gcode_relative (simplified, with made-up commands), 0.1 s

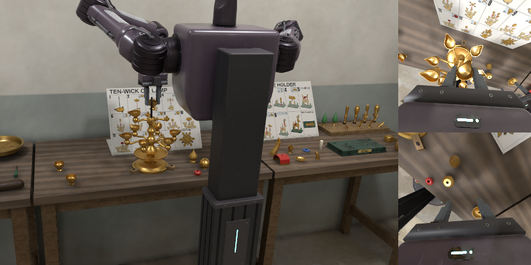R 369 -153 920, 0 1 -100, 79 -61 0, 62. L 460 116 1048, 0 0 -100, 20 -98 0, 38. Base. Camera -1130 516 1536, 87 -34 -35, -34 -94 6

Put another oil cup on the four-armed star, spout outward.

T2 G91 G1 X4.0 Y4.7 Z-0.9 A0.0 B0.0 C0.0 S30.1
